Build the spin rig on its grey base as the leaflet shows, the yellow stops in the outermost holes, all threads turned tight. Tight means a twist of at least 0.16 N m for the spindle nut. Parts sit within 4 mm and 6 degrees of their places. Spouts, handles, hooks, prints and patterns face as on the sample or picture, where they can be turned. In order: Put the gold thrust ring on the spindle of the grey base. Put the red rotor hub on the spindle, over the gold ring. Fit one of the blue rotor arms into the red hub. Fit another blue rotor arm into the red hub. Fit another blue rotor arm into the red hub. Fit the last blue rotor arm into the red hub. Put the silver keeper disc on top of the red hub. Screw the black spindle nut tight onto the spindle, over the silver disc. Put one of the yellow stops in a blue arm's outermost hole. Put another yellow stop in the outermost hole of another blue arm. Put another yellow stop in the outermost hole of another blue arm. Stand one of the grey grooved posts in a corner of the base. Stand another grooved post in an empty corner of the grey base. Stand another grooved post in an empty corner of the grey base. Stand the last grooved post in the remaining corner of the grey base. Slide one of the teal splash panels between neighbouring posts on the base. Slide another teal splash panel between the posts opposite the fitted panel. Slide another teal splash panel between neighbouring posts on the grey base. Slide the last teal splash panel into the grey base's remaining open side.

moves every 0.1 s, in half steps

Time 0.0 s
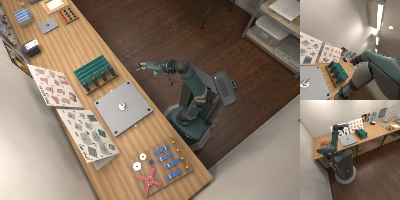C565 R483722397453588512417452530096t515488623i521606624m504606625e567771374

hold
Rm500498500
Ri498500500m500481499
Ri496500500m500456485
Ri495500500m501445462
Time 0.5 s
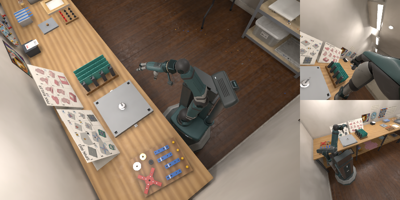C565 R483722397453588512417452530085t515488623i518605624m504571617e567771374

Rm502460457
Ri498500500m502483470
hold
Rm500499494
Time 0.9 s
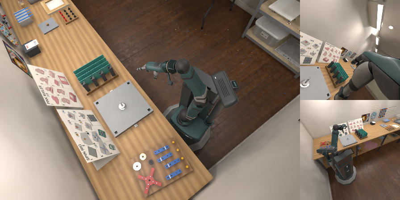C565 R483722397453588512417452530072t515488623i516605624m506543579e567771374

Rm500500495
R500498500
R500490500e500490500
R500482500e502480499
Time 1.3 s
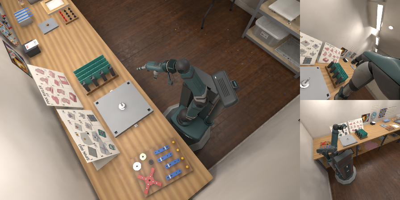C565 R483721397453588512417452530072t515488623i516605624m506543574e567770374

R500474500e502472499
R500464500e500466500
R498456501e494458502
R498450501e486456504
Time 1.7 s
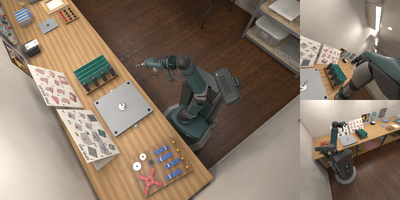C565 R482712397453588512418452530072t515488623i516605624m506543574e566763374

R500452500e488456503
R500456500e494458502
R502458499e498460501
R500462500e504460499
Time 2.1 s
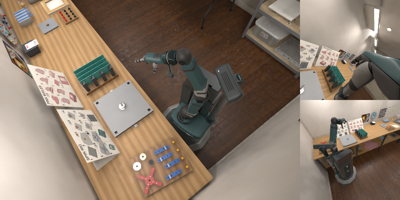C565 R483702397454588512417452530072t515488623i516605624m506543574e564754375

R500462500e504460499
R500458500e498460501
R498458501e498460501
R498462501e504460499
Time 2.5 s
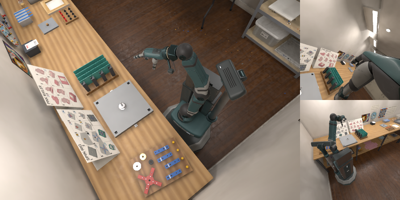C565 R482693397454588512417452530072t515488623i516605624m506543574e564745375

R500460500e502460499
R500460500e502460499
R500458500e500458500
R500460500e502458499
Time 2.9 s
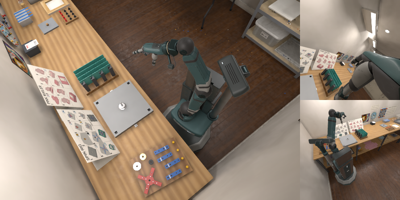C565 R483686397453588512417452530072t515488623i516605624m506543574e565736375

R500460500e500460500
R500460500e502460499
R500460500e502458499
R500460500e502458499
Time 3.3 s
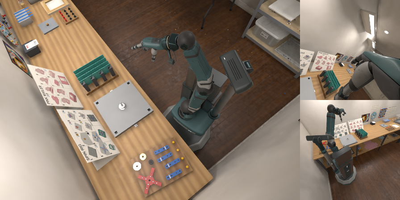C565 R483676397454588512417452530072t515488623i516605624m506543574e565727375

R500456500e498458501
R500456500e498458501
R500462500e504460499
R500462500e502460499
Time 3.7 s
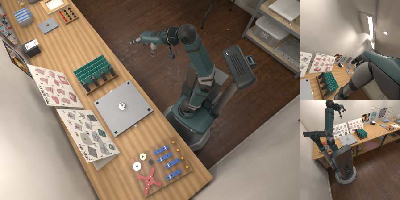C565 R483667397454588512417452530072t515488623i516605624m506543574e565718375

R500460500e500460500
R498460501e500460500
R500464500e506460498
R500470500e517462495
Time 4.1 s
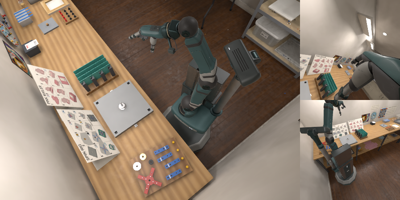C565 R482658397454588512417452530072t515488623i516606624m506543574e565709375

R500478500e517472495
R500490500e508486498
hold
hold
hold
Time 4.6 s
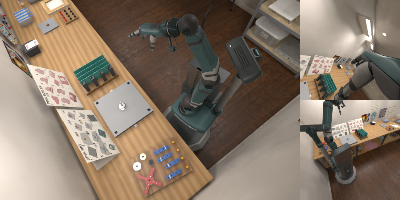C565 R482657397453588512417452530072t515488623i516606624m506543574e568706374

R500498500
hold
R500496500
R500492500e500492500
R500484500e502482499
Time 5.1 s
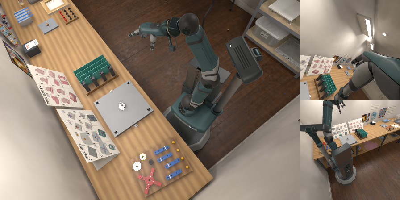C565 R483655397454588512417452530072t515488623i516606624m506543574e567705374

R500472500e502472499
R500464500e500464500
R498458501e496458501
R500450500e488456503
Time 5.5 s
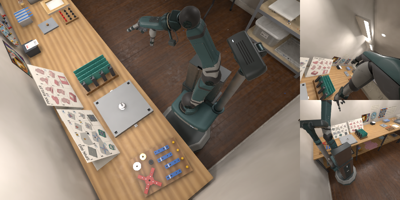C565 R483647397453588512417452530072t515488623i516606624m506543574e567698374

R500448500e486456504
R498454501e490456503
R500458500e498458501
R500458500e500460500
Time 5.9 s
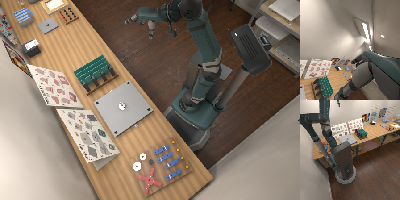C565 R483637397454588512417452530072t515488623i516606624m506543574e565688375

R500458500e500458500
R500460500e502460499
R500458500e500460500
R500460500e502460499
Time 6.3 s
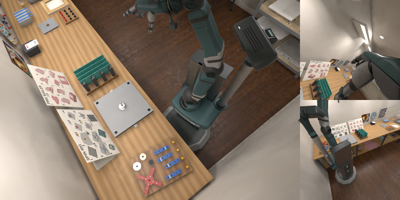C565 R483627397453588512417452530072t515488623i516606624m506543574e564679375

R498462501e504460499
R500460500e500460500
R500460500e500460500
R500462500e504460499
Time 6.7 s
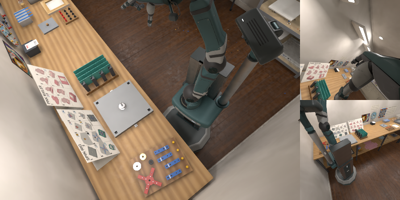C565 R482619397454588512417452530072t515488623i516606624m506543574e565670375

R500460500e502460499
R500456500e496458501
R500456500e496458501
R500458500e500458500
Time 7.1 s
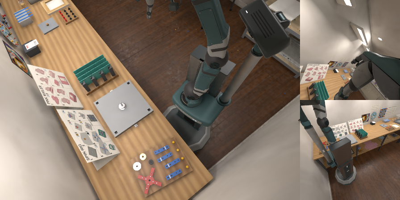C565 R483610397454588512417452530072t515488623i516606624m506543574e564661375

R500460500e504460499
R500460500e502460499
R500460500e500460500
R498460501e502460499
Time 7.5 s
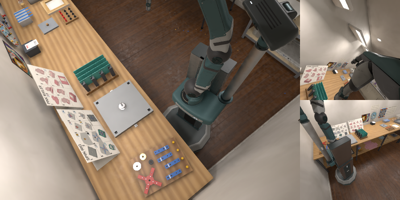C565 R483601397454588512417452530072t515488623i516606624m506543574e565652375

R498460501e502458499
R500460500e504458499
R500464500e510460497
R500470500e517464493
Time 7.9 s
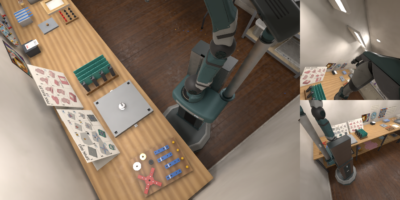C565 R482593397453588512417452530072t515488623i516606624m506543574e566643375

R502480499e514474496
R500490500e504488499
hold
hold
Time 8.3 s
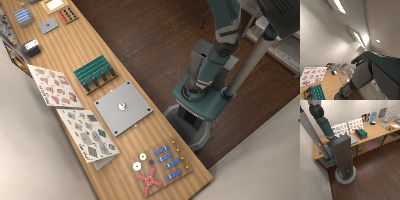C565 R482591397454588512417452530072t515488623i516606624m506543574e568640374

hold
R500502500t500501500i500499500
R485512498499498498500t500512501i500489501
R465528495497494495500t500514501i500487501
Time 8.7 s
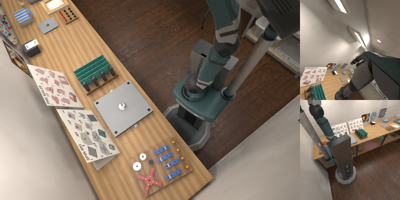C565 R480593396454588511417453529061t515495624i516598625m506543574e568640374

R441550489495490491500t500514501i500485501
R426568481495486489500t500512500i500488500
R421580469492484488500t500511500i500488500m500500499
R423584461492484488500t500504500i500496500m500501500
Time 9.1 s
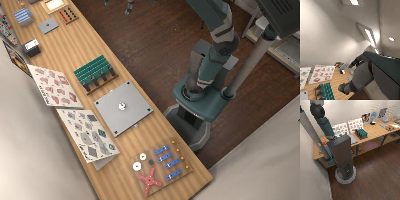C565 R465609391462592503410462522038t515510624i516582625m506543574e568640376

R427588453493484489500t500513499i500488499m500500499
R432588446494484491500t499500500i500502500m500500501
R438588438494484493500t500498500
R442588433495484495500
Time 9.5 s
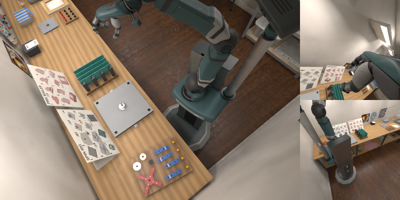C565 R451628379468595495406469513036t515512624i516582625m506544575e567640378

R447588427495482497500
R450584422494482500500
R452582416492484500500
R456580413492484502500
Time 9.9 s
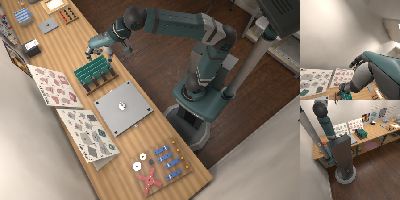C565 R441646363470595487405470502038t515511624i516583625m506544575e566639381

R461586415492486500500
R466592420493488498500
R472596427494488493500
R479600429496490493500
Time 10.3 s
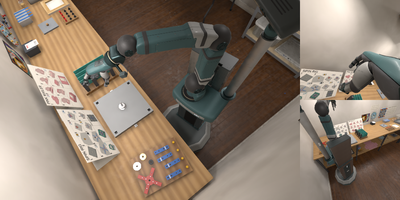C565 R434667346475595481404473495038t515511624i516583625m506544575e561639381

R487602429495490491500
R498602430495490491500
R508604431495490491500
R517604433497490490500
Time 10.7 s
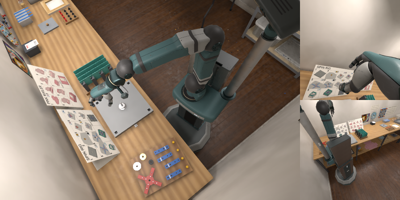C565 R434690332483596477403480488038t515511624i516583625m506544575e555638380

R528600434497488490500
R536600434497488490500
R543598439497488490500
R550596441499488490500
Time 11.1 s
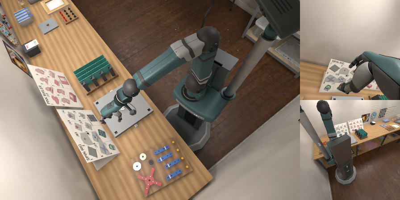C565 R443711319492597475403487480038t515511624i516583625m506544575e550638379

R554594440500486492500
R555594442500486492500
R553598444500488492500
R550602447498488492500
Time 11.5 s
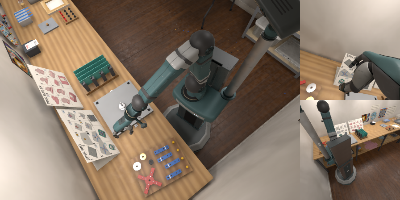C565 R454733307500597475405493470038t515511624i516583625m506544575e544639375

R545604451500490492500
R542608456500490494500
R539612460500490494500
R534614464501492496500
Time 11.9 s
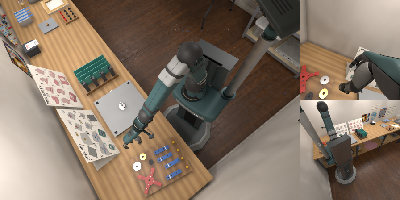C565 R463757298507597476407497463038t515511624i516583625m506544575e533641365

R529616469499494496500
R524618475499494496500
R520620480
R515620486499496498500
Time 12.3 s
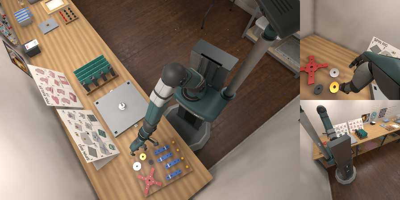C565 R468783294510597476409500460038t515511624i516583625m506544575e517652348

R510618491
R505610495
R501588498
R500560500500500500500
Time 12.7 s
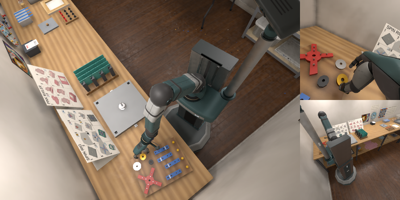C565 R469803292511597476409500459038t515511624i516583625m506544575e504668335

R501530502
hold
hold
hold
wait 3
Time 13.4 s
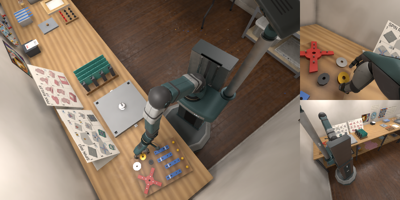C565 R469807293511597476409500459038t515511624i516583625m506544575e502671333

R498512499
R495526497
R495532497
R498532499
